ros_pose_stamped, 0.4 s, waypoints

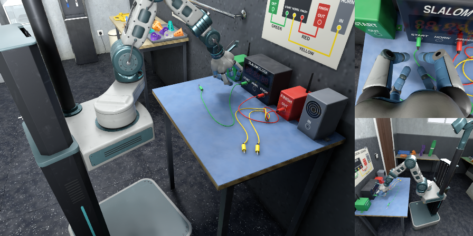R 634 -10 81, 52 -6 -85, -70 -61 -38, 35, tips 0 -27 158, 28 0 158, 0 26 157, -26 0 157. Base. Camera -185 -718 614, 47 66 -58, 80 -60 -4
pose: {position: {x: 0.6341, y: -0.0103, z: 0.0812}, orientation: {x: -0.859, y: 0.434, z: -0.254, w: 0.092}}
gripper: {position: 0.0345}
thumb: {thumb_x: 0.0000, thumb_y: -0.0271, thumb_z: 0.1578}
index: {index_x: 0.0277, index_y: 0.0000, index_z: 0.1579}
middle: {middle_x: 0.0000, middle_y: 0.0265, middle_z: 0.1574}
ring: {ring_x: -0.0258, ring_y: 0.0000, ring_z: 0.1572}
base: {forward: 0.0000, left: 0.0000, turn_left: 0.000}

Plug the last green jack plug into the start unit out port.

pose: {position: {x: 0.5976, y: 0.0215, z: 0.0778}, orientation: {x: -0.917, y: 0.227, z: -0.260, w: 0.198}}
thumb: {thumb_x: 0.0000, thumb_y: -0.0264, thumb_z: 0.1578}
index: {index_x: 0.0266, index_y: 0.0000, index_z: 0.1576}
middle: {middle_x: 0.0000, middle_y: 0.0260, middle_z: 0.1574}
ring: {ring_x: -0.0260, ring_y: 0.0000, ring_z: 0.1582}
base: {forward: 0.0001, left: 0.0000, turn_left: 0.000}
